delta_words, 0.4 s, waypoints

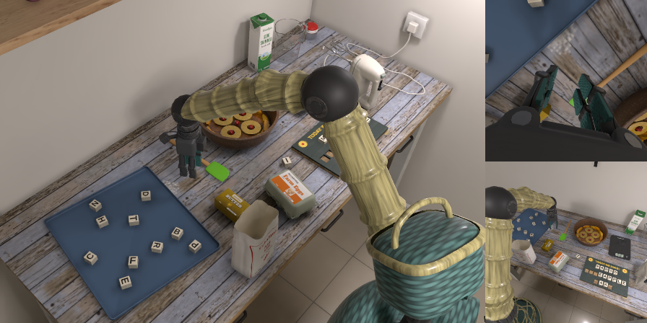R -115 1128 1007, 1 100 0, 24 0 97, 40. Base. Camera 1217, 3 74 68, 100 -4 0

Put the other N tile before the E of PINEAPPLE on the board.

R left 135 near 44 ccw 26 tipleft 1 B500500500
